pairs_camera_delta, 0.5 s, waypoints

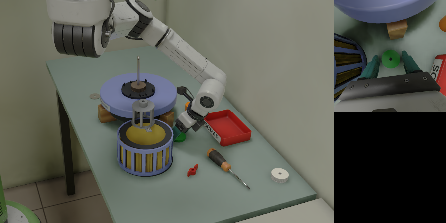R 38 71 1693, -42 55 72, 63 -40 67, 63. Base. Camera 998, 3 -84 -54

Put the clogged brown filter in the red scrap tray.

position x=-24 y=-158 z=-66 rotation rx=+0.0 ry=-0.1 rz=+0.0 | base forward=+0 left=+0 turn_left=+0.0
